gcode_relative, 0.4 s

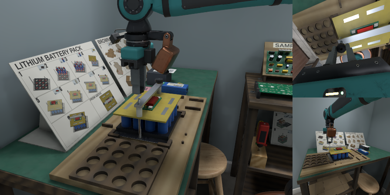R 586 166 993, 0 0 -100, 4 -100 0, 28. Camera 289 711 1217, 42 -83 -38, -90 -45 -1

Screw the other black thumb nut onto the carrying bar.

G91 G1 X0.1 Y0.5 Z-10.0 A0.0 B0.0 C0.0 S18.9
